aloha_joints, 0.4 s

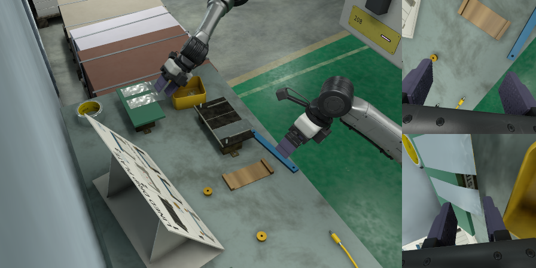R joints 74 38 -91 79 -140 47 -29, 719 -255 951, 71 0 -71, -71 0 -71, 39. L joints 55 46 -43 112 -115 94 -20, 544 242 1081, 34 -20 -92, -89 -38 -25, 94. Torso joints 386. Base. Camera 1030 737 1806, -29 -63 -72, -90 43 -1
[0.955, 0.807, -0.746, 1.948, -2.002, 1.645, -0.346, 1.00, 1.288, 0.669, -1.596, 1.370, -2.446, 0.819, -0.499, 0.41, 0.386, 0.000, 0.000, 0.000]

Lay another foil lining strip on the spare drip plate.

[0.955, 0.807, -0.746, 1.948, -2.001, 1.645, -0.345, 1.00, 1.276, 0.623, -1.597, 1.274, -2.428, 0.773, -0.534, 0.15, 0.386, 0.000, 0.000, 0.000]
